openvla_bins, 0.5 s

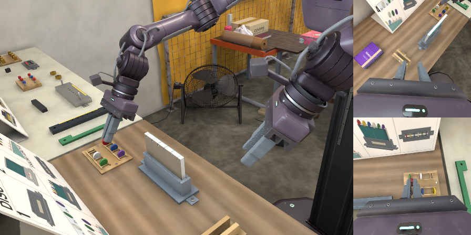R -191 54 836, -36 92 16, -62 -36 69, 4. L 133 64 548, -46 69 57, 26 -50 82, 30. Base. Camera 1402, -7 -86 -51

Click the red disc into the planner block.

196 119 68 129 129 127 0 128 128 128 128 128 128 69 128 128 128
